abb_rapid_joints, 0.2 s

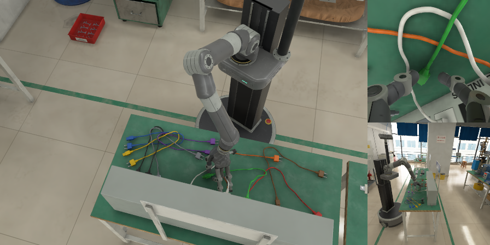R joints 4 60 36 117 -131 47 46, 573 206 818, 44 -1 -90, 36 92 16, 33, tips 0 -29 176, 30 125 157, 0 27 178, -30 125 157. Torso joints 843. Base. Camera 1091 554 2471, -35 -35 -87, -64 77 -5
MoveAbsJ [4.4,59.6,36.0,117.4,-130.6,46.9,45.8], vmax, fine, tool0;
g_MoveTo 32.7;
Set_thumb [0.0,-29.3,175.9];
Set_index [30.3,124.8,156.8];
Set_middle [0.0,26.7,177.9];
Set_ring [-30.3,125.0,156.6];
Set_torso [843.3];
Set_base [0.0,0.0,0.0];

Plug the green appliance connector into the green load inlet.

MoveAbsJ [-1.0,59.5,33.9,113.1,-119.1,50.2,36.8], vmax, fine, tool0;
g_MoveTo 33.6;
Set_thumb [0.0,-29.5,175.9];
Set_index [30.3,124.2,157.0];
Set_middle [0.0,27.2,178.0];
Set_ring [-30.3,124.2,156.9];
Set_base [0.2,0.0,0.0];
